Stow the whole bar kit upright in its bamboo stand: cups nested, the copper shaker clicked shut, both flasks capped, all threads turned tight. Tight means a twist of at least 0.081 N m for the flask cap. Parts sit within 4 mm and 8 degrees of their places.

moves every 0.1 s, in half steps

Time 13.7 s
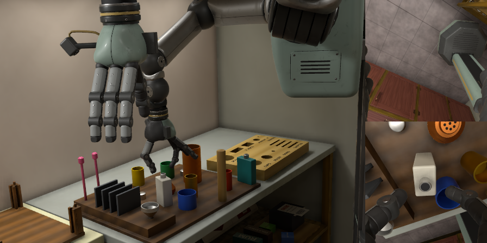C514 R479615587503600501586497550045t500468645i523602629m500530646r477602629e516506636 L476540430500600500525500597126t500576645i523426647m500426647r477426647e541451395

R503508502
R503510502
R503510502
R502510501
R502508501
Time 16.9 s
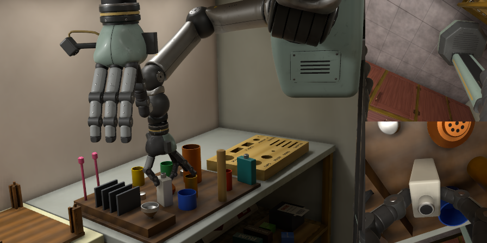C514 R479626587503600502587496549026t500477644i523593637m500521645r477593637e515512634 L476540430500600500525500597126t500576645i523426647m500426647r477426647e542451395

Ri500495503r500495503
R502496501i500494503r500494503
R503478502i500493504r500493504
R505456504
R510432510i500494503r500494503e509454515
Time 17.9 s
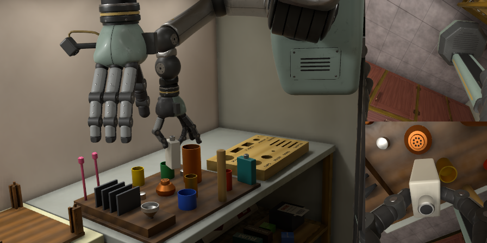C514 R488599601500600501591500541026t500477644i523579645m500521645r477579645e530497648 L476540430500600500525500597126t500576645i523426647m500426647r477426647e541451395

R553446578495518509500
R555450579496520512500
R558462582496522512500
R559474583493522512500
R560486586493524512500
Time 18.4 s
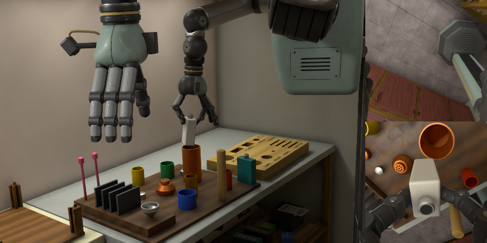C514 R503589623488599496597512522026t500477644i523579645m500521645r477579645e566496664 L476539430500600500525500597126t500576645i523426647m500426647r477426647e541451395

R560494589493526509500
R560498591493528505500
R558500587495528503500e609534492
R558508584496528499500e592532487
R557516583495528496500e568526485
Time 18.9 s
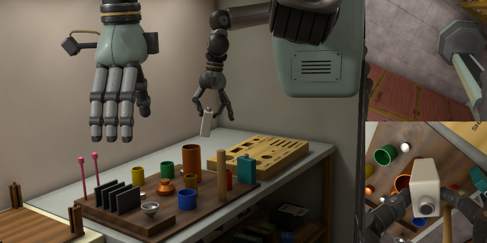C514 R519590648483598494599516495026t500477644i523579645m500521645r477579645e599505664 L476539430500600500525500597126t500576645i523426647m500426647r477426647e541452395

R554520584497526495500e550518486
R557526583497526490500e537516489
R555526582499526489500
R556528580499526489500
R555528582502526488500
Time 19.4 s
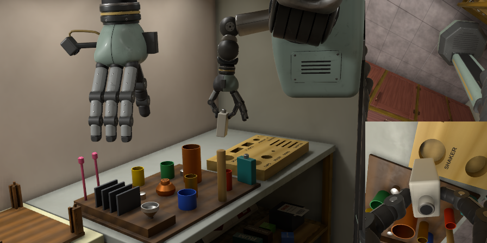C514 R534598671491599495595507470026t500477644i523579645m500521645r477579645e610509661 L476539430500600500525500597126t500576645i523426647m500426647r477426647e541452396

R555528579502526488500
R556528580502524488500
R555528579503522490500
R555528582503522490500
R552528579502520491500
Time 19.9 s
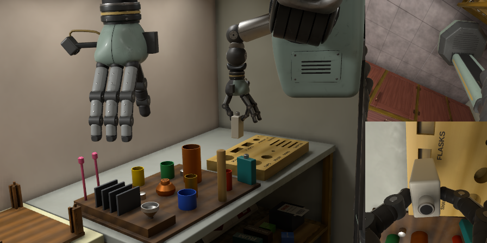C514 R550606694501600497586498449026t500477644i523579645m500521645r477579645e608508662 L476539430500600500525500597126t500576645i523426647m500426647r477426647e541452396

R550530575502516494500
R548532571504514495500
R536530551502512497500
R522526530
R513516513
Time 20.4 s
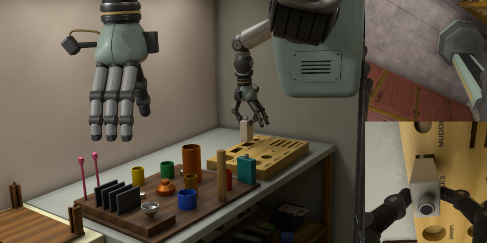C514 R559615709504600497581496441026t500477644i523579645m500521645r477579645e601507664 L476539430500600500525500597126t500576645i523426647m500426647r477426647e541452396

hold
hold
hold
hold
hold
R500496497
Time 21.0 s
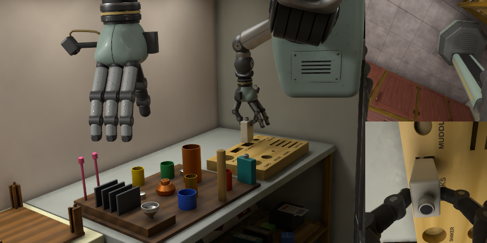C514 R559615709503600498581496441026t500477644i523579645m500521645r477579645e601507664 L476539430500600500525500597126t500576645i523426647m500426647r477426647e541452396

R498496493i500498500m500475490r500498500
hold
hold
hold
R504500498
R504504498
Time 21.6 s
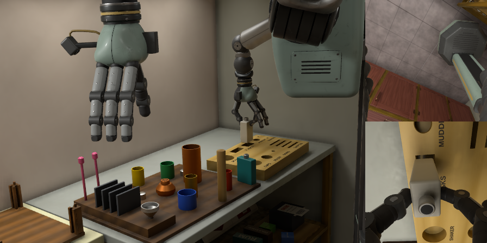C514 R559615708503600498581496441026t500477644i523577645m500521646r477577645e602507664 L476539430500600500525500597126t500576645i523426647m500426647r477426647e541451396

R506508499500502500500
R506508499
R504506498
R502506497
R501508498
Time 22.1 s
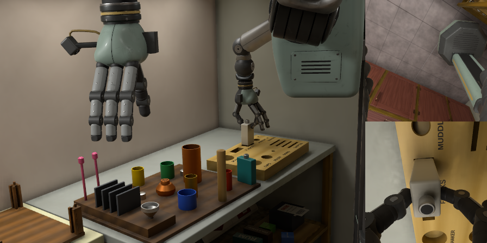C514 R560618709504600498580496441026t500477644i523577645m500521646r477577645e601507664 L476539430500600500525500597126t500576645i523426647m500426647r477426647e541451396

R501508498
R500508497
R502508497
R502508497
R501508498
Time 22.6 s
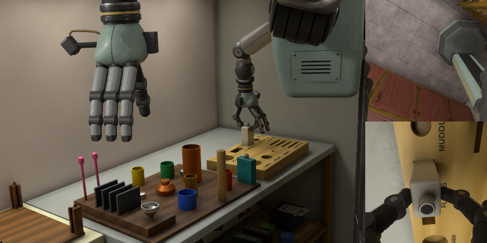C514 R560621709504600498580496441026t500477644i523577645m500521646r477577645e599508664 L476539430500600500525500597126t500576645i523426647m500426647r477426647e541452396

R501506498
R501506498
R501508498
R502508497
R502508497
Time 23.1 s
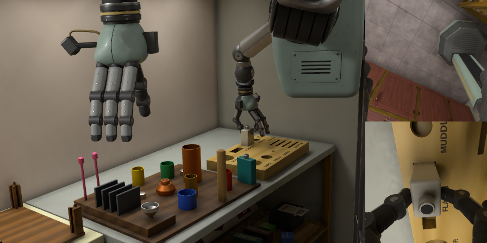C514 R560624709503600498580496441026t500477644i523577645m500521646r477577645e597508665 L476539430500600500525500597126t500576645i523426647m500426647r477426647e541452396

R501508498
R500504497
hold
R501496498
hold
hold
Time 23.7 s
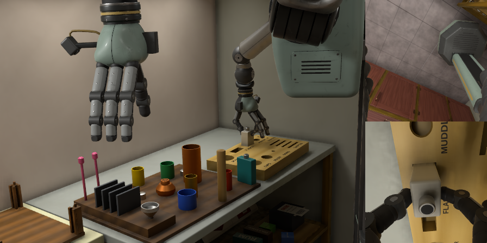C514 R560625709503600498580496441026t500477644i523577645m500521646r477577645e596508665 L476539430500600500525500597126t500576645i523426647m500426647r477426647e541452396

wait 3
Rt500509497m500486496
R501498498500502500500t500501500m500499500
Rt500499500m500501500
Rt500499500
R502496497t500499500
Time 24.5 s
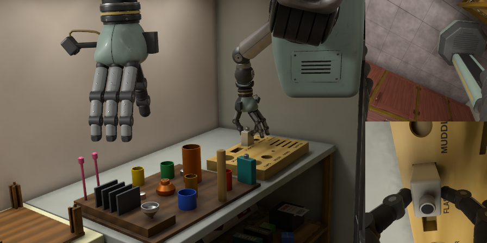C514 R560625709504600498580496440030t500475644i523577645m500523646r477577645e596508665 L476539430500600500525500597126t500576645i523426647m500426647r477426647e541451396

R502490497t500499500i500502499m500501500r500502499
R501476498t500496500i500505498m500504500r500505498
R501460498502498501500t500495500m500505500
R500434497t500497500i500507497m500503500r500507497
R496414489t500498500i500511494r500511494
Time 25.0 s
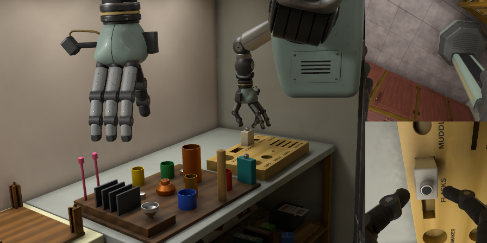C514 R559614708503600498580497440038t500471645i523583642m500527646r477583642e602507664 L476539430500600500525500597126t500576645i523426647m500426647r477426647e541452396

R473426466500502500500i500513492m500501500r500513492
R450452440498504499500t500499500i500513492r500513492
R434474425498506499500i500510493r500510493
R430488421500506500500i500508494r500508494
R429494418500506500500i500504496r500504496
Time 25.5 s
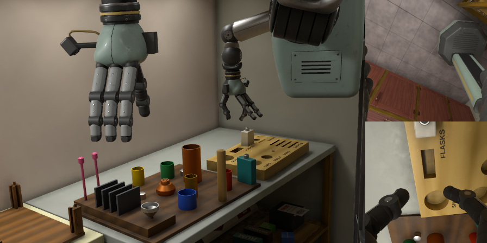C514 R544605691503600498578497437040t500471645i523599632m500528646r477599632e603506663 L476539430500600500525500597126t500576645i523426647m500426647r477426647e541451396

R431494420498508499500
R432494418498508499500i500503497r500503497
R431496420500508500500i500502498r500502498
R429496418500508500500
R431498420499510502500
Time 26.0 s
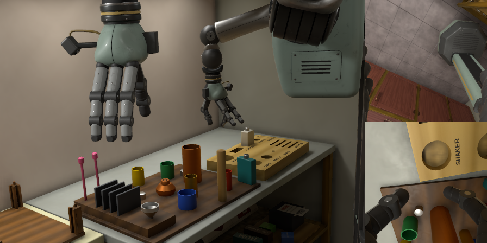C514 R524604669504600498572496431040t500470645i523598633m500528646r477598633e590505666 L476539430500600500525500597126t500576645i523426647m500426647r477426647e541451396

R429498418499510502500i500502498r500502498e429494505
R430498421500510500500e423492500
R430498421500510500500i500505495r500505495e416494497
R431500420500508500500
R431500420499508502500i500506495r500506495
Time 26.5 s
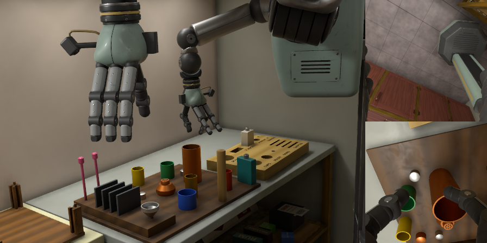C514 R504605647503600498566496425040t500470645i523598633m500528646r477598633e569504665 L476539430500600500525500597126t500576645i523426647m500426647r477426647e541451395

R433504421499510502500
R431504420500510500500i500503497r500503497
R431506422500508500500i500502498r500502498
R433518424499508502500e406508464
R436530426499508502500
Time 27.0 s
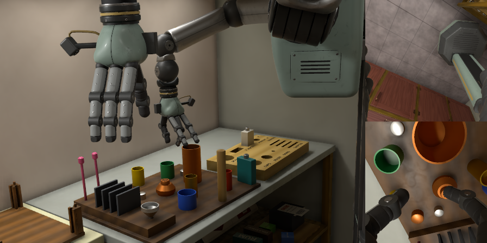C514 R485608626503600498559496419040t500470645i523602630m500528646r477602630e545506658 L476540430500600500525500597126t500576645i523426647m500426647r477426647e541451395

R439542429500508500500
R443554434500506500500
R443558437499506502500
R444558435499506502500
R447556438
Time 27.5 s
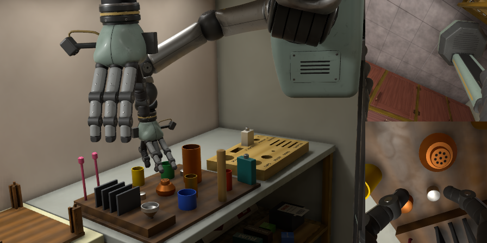C514 R468624607503600497554496416040t500470645i523602630m500528646r477602630e524515643 L476539430500600500525500597126t500576645i523426647m500426647r477426647e542452395

R451556443502504501500
R464548459
R478536473499502502500
R492518488
hold
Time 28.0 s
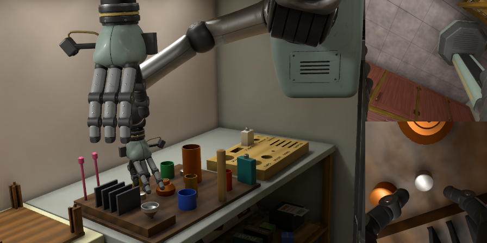C514 R460634599503600497552496415040t500470645i523602630m500528646r477602630e515524630 L476540430500600500525500597126t500576645i523426647m500426647r477426647e542452395

R503498502
hold
hold
hold
R503498502
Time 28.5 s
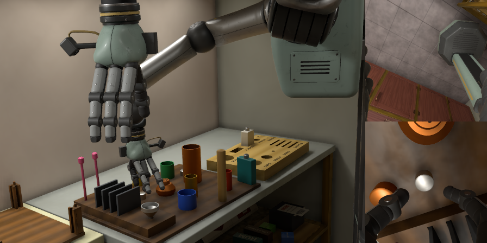C514 R460634599503600497552496415040t500470645i523602630m500528646r477602630e515524630 L476540430500600500525500597126t500576645i523426647m500426647r477426647e542452395

R503498505
hold
hold
hold
hold
R503516500
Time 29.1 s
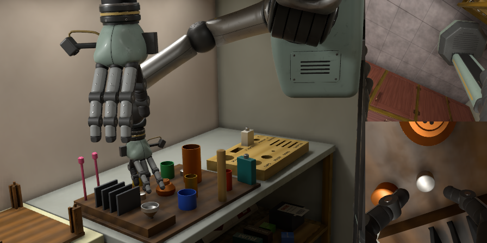C514 R460634599503600497552496415040t500470645i523602630m500528646r477602630e515524631 L476540430500600500525500597126t500576645i523426647m500426647r477426647e542452395

R503532500502500501500
R504534501
R503528500
R504516501
hold
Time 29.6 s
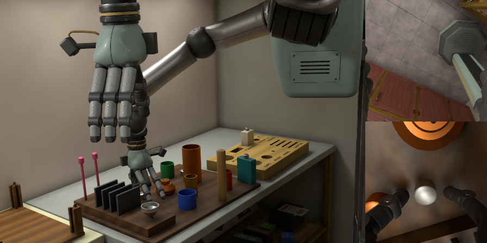C514 R460641599503600498552497415040t500470645i523602630m500528646r477602630e514528628 L476540430500600500525500597126t500576645i523426647m500426647r477426647e542452395

hold
hold
Rt500501500m500499500
Rt500505500m500495500
Rt500508500m500492500
Rt500511500m500489500
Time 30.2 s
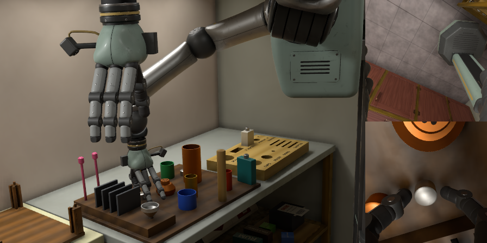C514 R461641599502600498552497415030t500475645i523602630m500523646r477602630e515528628 L476540430500600500525500597126t500576645i523426647m500426647r477426647e542452395

Rt500502500m500497500
Rt500507498i500497503m500490497r500497503
Rt500511496i500494505m500482493r500494505
Rt500514495m500479491
Ri500494505m500481492r500494505
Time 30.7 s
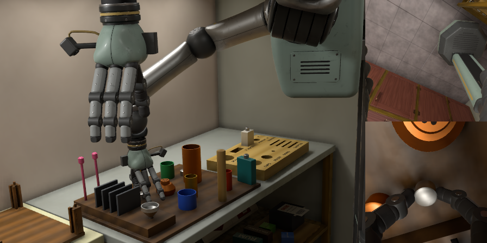C514 R461641599502600498552497415021t500479644i523597634m500518645r477597634e515528628 L476540430500600500525500597126t500576645i523426647m500426647r477426647e542452395

Rt500514495i500494505m500481492r500494505
Ri500493505r500493505
hold
hold
R506480505i500496503r500496503
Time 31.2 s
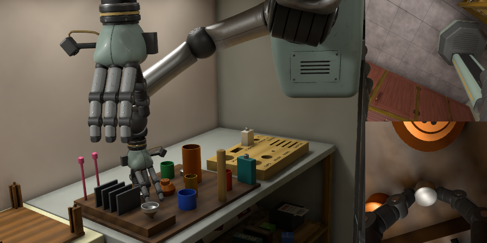C514 R461641599502600498552497415020t500480644i523589639m500518645r477589639e515528628 L476540430500600500525500597126t500576645i523426647m500426647r477426647e542452395

R510458510500498500500i500495503r500495503
R518434522500496500500
R529418531500492500500i500499500r500499500
R542418544500486500500i500499500r500499500
R553426555500482500500i500498501r500498501
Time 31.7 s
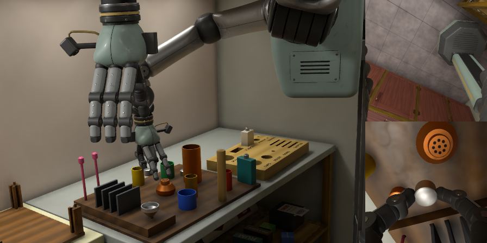C514 R468622607502600498559497419020t500480644i523585642m500518645r477585642e521518640 L476540430500600500525500597126t500576645i523426647m500426647r477426647e542452395

R560434566500478500500i500496502r500496502
R563440568498476499500
R565444569500474497500
R563446568501470498500i500497501r500497501
R565462569500468500500e573468540
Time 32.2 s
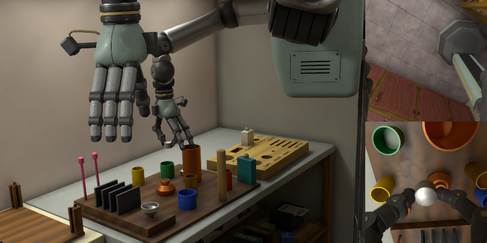C514 R485606626502600499578497437020t500480644i523580644m500518645r477580644e541507656 L476539430500600500525500597126t500576645i523426647m500426647r477426647e541452395

R568476572500466500500
R570486573500466500500t500514495i500498501m500481493r500498501
R568494572500466500500
R565498572501466498500
R562498570501464498500
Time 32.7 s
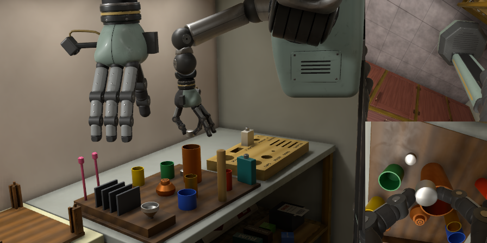C514 R503604646503600500594497465020t500480644i523578645m500518646r477578645e563504664 L476539430500600500525500597126t500576645i523426647m500426647r477426647e541452395

R562498567500464500500
R563498568500464500500
R563498568502466501500
R563500565503466500500
R565502567501464498500
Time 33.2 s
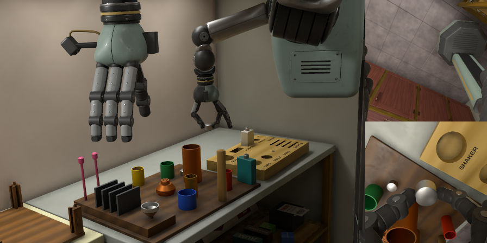C514 R520604665503600501600497498020t500480644i523578645m500518646r477578645e583505666 L476539430500600500525500597126t500576645i523426647m500426647r477426647e541452395

R565502569500464500500
R566502571500464500500
R568502572500464500500
R571502574500466500500
R573504576503466500500
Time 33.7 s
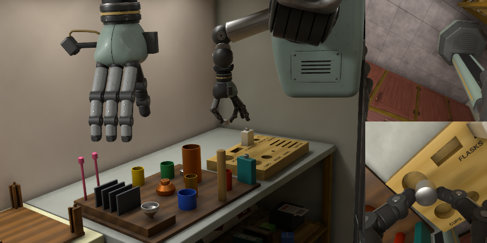C514 R538605685503600501595497531020t500480644i523578645m500518646r477578645e599506664 L476539430500600500525500597126t500576645i523426647m500426647r477426647e541451396

R571506577503466500500
R570506576500468500500e530506491
R570506573500472500500e525508491
R563508568502478501500e517504495
R549514551502484501500e504502498
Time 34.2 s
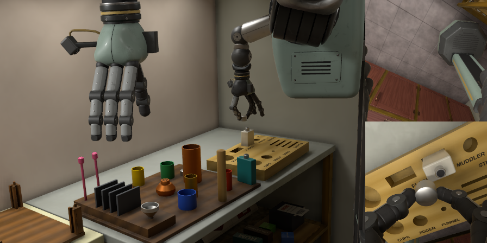C514 R557608705502600502584498554020t500480644i523578645m500518646r477578645e608507662 L476539430500600500525500597126t500576645i523426647m500426647r477426647e541452396

R532518533501488498500
R517512514
hold
hold
R500496497502500501500
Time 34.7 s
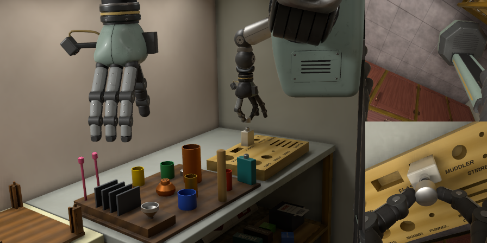C514 R560610709503600502582497557020t500480644i523578645m500518646r477578645e607507662 L476539430500600500525500597126t500576645i523426647m500426647r477426647e541451396

hold
R501498498
R501502498
R500508497
R500508497
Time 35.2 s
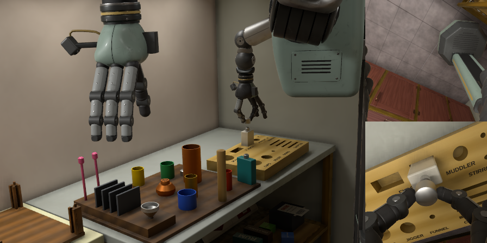C514 R559612709502600503582497558020t500480644i523578645m500518646r477578645e607507662 L476539430500600500525500597126t500576645i523426647m500426647r477426647e541451396

R502508497
R502508497
R501508498
R501508498
R502508497
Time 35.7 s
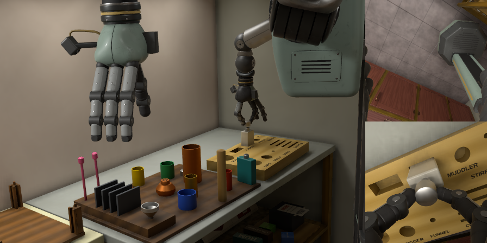C514 R559614709502600503582497557020t500480644i523578645m500518646r477578645e605507663 L476539430500600500525500597126t500576645i523426647m500426647r477426647e541451396

R500508497
R500508497
R501508498
R501508498
R501508498
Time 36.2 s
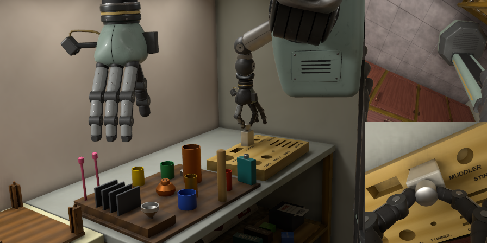C514 R559617708502600503582497557020t500480644i523578645m500518646r477578645e604507663 L476539430500600500525500597126t500576645i523426647m500426647r477426647e541451396

R502506497
R502504497
hold
R501498498
hold
hold
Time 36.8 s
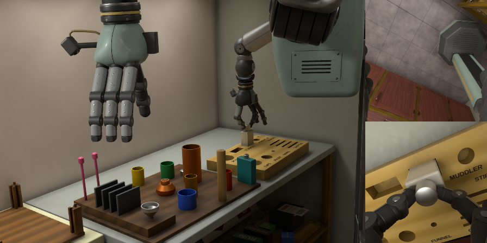C514 R559618708502600503582497557020t500480644i523578645m500518646r477578645e604507663 L476539430500600500525500597126t500576645i523426647m500426647r477426647e541451396

hold
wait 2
R503498500500502500500t500514494m500477490
R503500500500522500500t500522490i500501499m500466482r500501499
R501500498499546502500t500524489m500464480
R501500498499568502500t500525488m500463479
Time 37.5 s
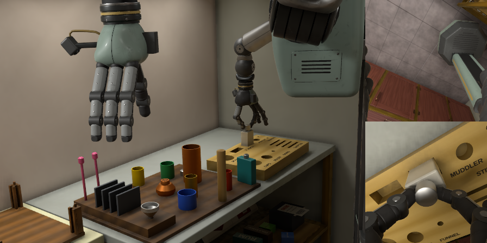C514 R559618708502600502591497542019t500481644i523578645m500518646r477578645e603507663 L476539430500600500525500597126t500576645i523426647m500426647r477426647e541451396

R501500498500582500500
R501500498500586500500m500464480
R501500498500590500500
R501498498500590500500
R501500498500588500500
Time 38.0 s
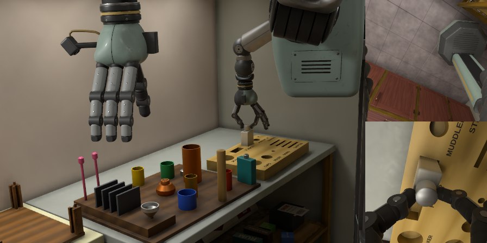C514 R559618708503600500593497463019t500481644i523578644m500518646r477578644e601507664 L476539430500600500525500597126t500576645i523426647m500426647r477426647e541451396

R501500498500588500500
R501500498499590502500i500499501m500463480r500499501
R501500498499590502500
R500500497500590500500
R501500498500590500500
